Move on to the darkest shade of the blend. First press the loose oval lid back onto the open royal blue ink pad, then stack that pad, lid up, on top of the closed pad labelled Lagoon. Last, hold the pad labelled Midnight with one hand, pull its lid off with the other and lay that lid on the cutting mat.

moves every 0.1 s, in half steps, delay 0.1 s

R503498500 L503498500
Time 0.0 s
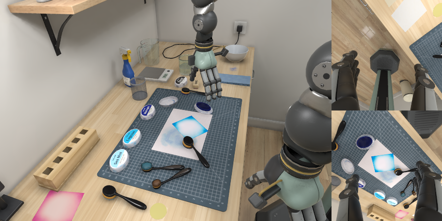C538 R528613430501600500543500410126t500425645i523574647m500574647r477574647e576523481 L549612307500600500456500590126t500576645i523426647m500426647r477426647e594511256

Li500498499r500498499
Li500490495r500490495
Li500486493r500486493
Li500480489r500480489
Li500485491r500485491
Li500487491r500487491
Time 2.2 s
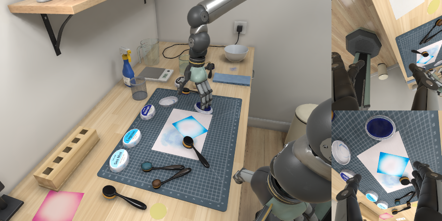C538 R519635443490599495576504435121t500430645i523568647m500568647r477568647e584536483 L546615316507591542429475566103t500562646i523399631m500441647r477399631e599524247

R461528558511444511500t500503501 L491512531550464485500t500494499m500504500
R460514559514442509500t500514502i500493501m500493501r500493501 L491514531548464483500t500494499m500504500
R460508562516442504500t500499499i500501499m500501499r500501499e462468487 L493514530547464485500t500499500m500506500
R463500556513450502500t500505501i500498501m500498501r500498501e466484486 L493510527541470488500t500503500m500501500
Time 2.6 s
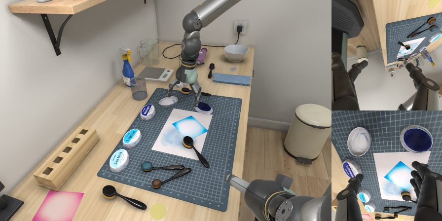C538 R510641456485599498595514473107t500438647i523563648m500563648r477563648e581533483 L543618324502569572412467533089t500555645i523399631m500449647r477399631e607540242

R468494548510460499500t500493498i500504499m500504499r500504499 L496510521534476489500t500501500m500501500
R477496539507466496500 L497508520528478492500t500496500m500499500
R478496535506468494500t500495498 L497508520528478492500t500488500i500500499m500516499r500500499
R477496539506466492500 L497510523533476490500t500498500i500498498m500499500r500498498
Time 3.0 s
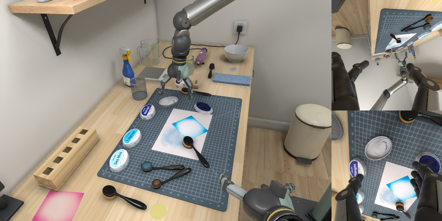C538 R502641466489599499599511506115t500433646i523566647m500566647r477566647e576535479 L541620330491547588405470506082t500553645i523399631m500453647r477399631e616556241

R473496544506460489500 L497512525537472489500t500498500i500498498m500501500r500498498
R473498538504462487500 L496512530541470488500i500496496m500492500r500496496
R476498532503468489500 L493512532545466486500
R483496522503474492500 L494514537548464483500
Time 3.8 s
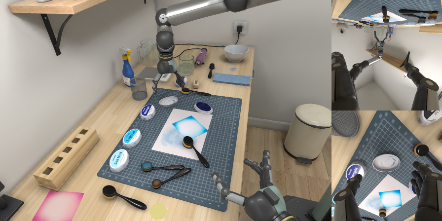C538 R495641476500600500592500540117t500432645i523566647m500566647r477567647e564546467 L537624342457501590410500457083t500551645i523401633m500451647r477401633e635585254

L500500500i500498498r500498498
hold
L503498500
Li500497498r500497498
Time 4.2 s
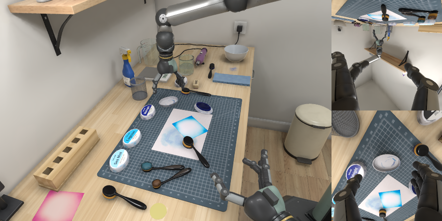C538 R495641476500600500592500540117t500432645i523566647m500566647r477567647e563546467 L537624342456500590410500456083t500551645i523403634m500451647r477403634e636586255

hold
R506494500 L506496497i500496497r500496497
R507494499 L507496499i500496496r500496496
hold
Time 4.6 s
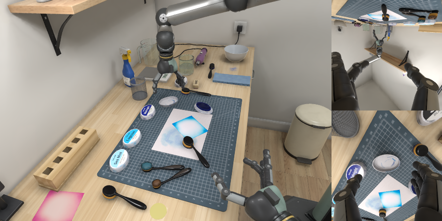C538 R495641477500600500592500540117t500432645i523566647m500566647r477567647e564545468 L537624342456500590410500456083t500551645i523399631m500451647r477399631e636586255

R504496499
Li500496496r500496496
Li500496496r500496496
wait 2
Re500506500 Le500506497
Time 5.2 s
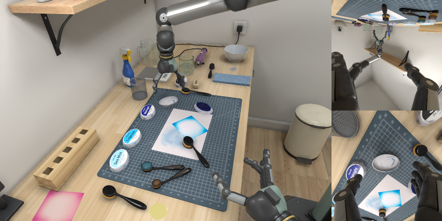C538 R495641477500600500592500540117t500432645i523566647m500566647r477567647e564545468 L538624342456500590410500456083t500551645i523401632m500451647r477401632e637586255

hold
R504496499e500510503 L501496499e501514496
Re500512503 Le503518494
Re500516503 Le503520492
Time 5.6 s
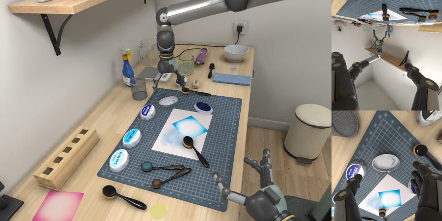C538 R496641477500600500592500540117t500432645i523566647m500566647r477567647e565547469 L537624342456500590410500456083t500551645i523401632m500451647r477401632e637589253

Re500514503 Le503518492
R504496499e500516503 Le503522492
Re501516504 Le503524492
Re501518504 Le503524492
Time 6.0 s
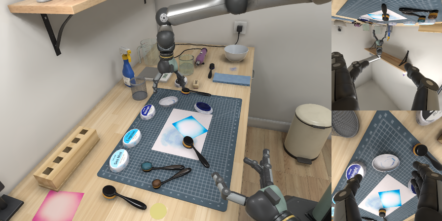C538 R495641477500600500592500540117t500432645i523566647m500566647r477567647e565550471 L537624342456500590410500456083t500551645i523401632m500451647r477401632e638594251

Re500518503 Le503524492
Re499518504 Le503526492
R504496499e499514504 Le501528490
Re499508504 Le500528492
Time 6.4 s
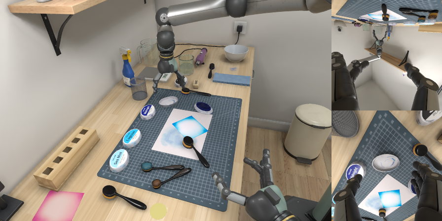C538 R495641477500600500592500540117t500432645i523566647m500566647r477567647e566552472 L537624342456501590410500456083t500551645i523401632m500451647r477401632e639598250

Re499506504 Le501526493
Re499506504 Le501526493
R504498499e499506504 Le499526493
Re497506503 Le499526493
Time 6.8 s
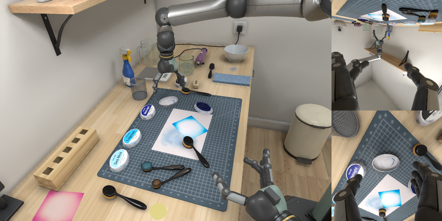C538 R495640477500600500592500540117t500432645i523566647m500566647r477567647e566553474 L537624342456500590410500456083t500551645i523401632m500451647r477401632e640604248

R504498499e499506501 L503498500e497522494
Re499508501 Le499520496
Re497508500 Le499518496
R504500499e496506499 Le499516496
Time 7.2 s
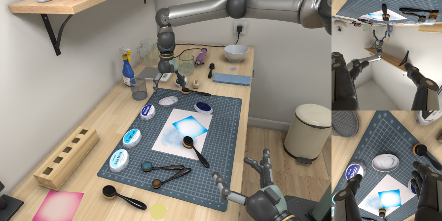C538 R495640477500600500592500540117t500432645i523566647m500566647r477567647e567554475 L537624342456500590410500456083t500551645i523401632m500451647r477401632e640610246

Re496506499 Le497514497
hold
Re496504499 L503500500e497508500
R504500499 Le497508500
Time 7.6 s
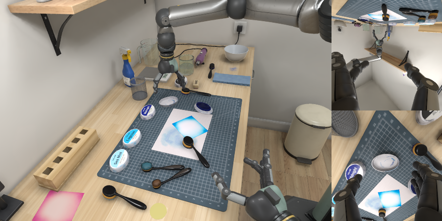C538 R495641477500600500592500540117t500432645i523566647m500566647r477567647e567554475 L537624342456500590410500456083t500551645i523401632m500451647r477401632e640612245

hold
hold
hold
R500530500
